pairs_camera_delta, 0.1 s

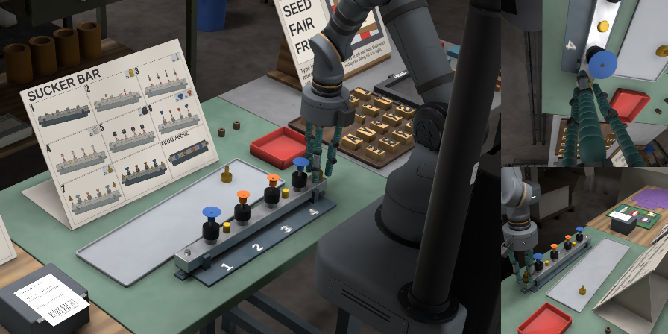R 149 9 1848, -5 85 53, -97 9 -23, 34. Camera 1046, 5 -85 -53

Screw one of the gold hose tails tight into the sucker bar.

position x=+0 y=+0 z=+0 rotation rx=+0.0 ry=+0.4 rz=+0.2 grip=-19
